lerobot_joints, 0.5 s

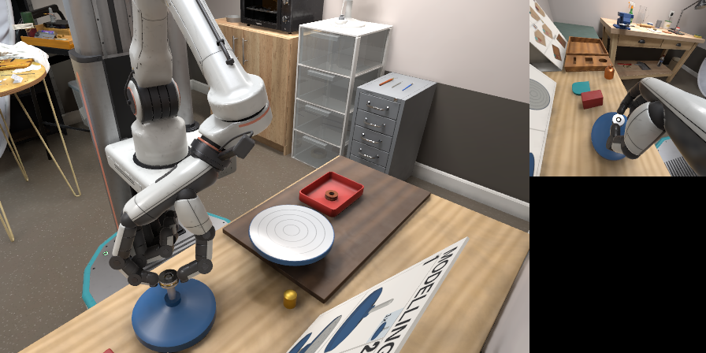R joints 10 15 108 -71 72 125, 589 -268 838, 35 -21 -91, -50 -86 0, 13, tips 25 42 155, 25 89 156, 9 63 94, -14 59 84, -31 57 76. Torso joints 332. Camera 961 -417 1273, -62 57 -54, 67 74 1
{"j1.pos": 10.4, "j2.pos": 14.7, "j3.pos": 107.7, "j4.pos": -70.6, "j5.pos": 72.3, "j6.pos": 124.9, "grip.pos": 9, "thumb_x.pos": 25.2, "thumb_y.pos": 42.1, "thumb_z.pos": 154.5, "index_x.pos": 24.7, "index_y.pos": 89.0, "index_z.pos": 156.2, "middle_x.pos": 9.0, "middle_y.pos": 62.9, "middle_z.pos": 94.2, "ring_x.pos": -14.4, "ring_y.pos": 59.2, "ring_z.pos": 83.9, "little_x.pos": -30.7, "little_y.pos": 57.2, "little_z.pos": 76.5, "t1.pos": 332.1}

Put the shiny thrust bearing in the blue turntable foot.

{"j1.pos": 10.4, "j2.pos": 17.2, "j3.pos": 109.5, "j4.pos": -71.5, "j5.pos": 68.9, "j6.pos": 130.0, "grip.pos": 7, "thumb_x.pos": 25.2, "thumb_y.pos": 43.5, "thumb_z.pos": 154.0, "index_x.pos": 25.0, "index_y.pos": 86.5, "index_z.pos": 155.2, "middle_x.pos": 9.0, "middle_y.pos": 62.8, "middle_z.pos": 94.4, "ring_x.pos": -14.6, "ring_y.pos": 59.6, "ring_z.pos": 83.2, "little_x.pos": -30.0, "little_y.pos": 57.2, "little_z.pos": 76.7, "t1.pos": 332.2}
